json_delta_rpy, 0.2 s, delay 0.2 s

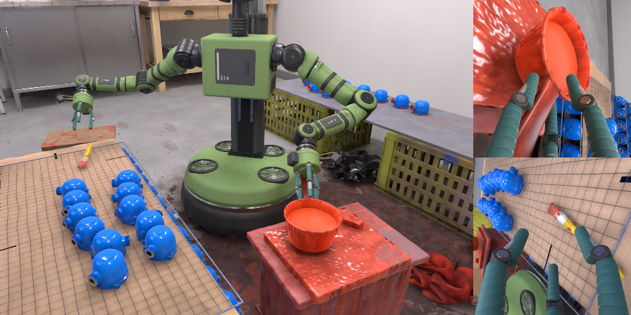R 233 -652 294, 73 34 -59, 10 -91 -41, 63. L 539 329 269, 86 16 -49, 48 9 87, 39. Camera 1415 344 807, -87 -23 -43, -25 97 0

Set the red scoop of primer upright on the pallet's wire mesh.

{"left": {"position": {"x": 0.7, "y": -6.9, "z": 3.3}, "rotation": {"roll": 0.2, "pitch": 0.1, "yaw": -1.0}, "grip": 0.00}}
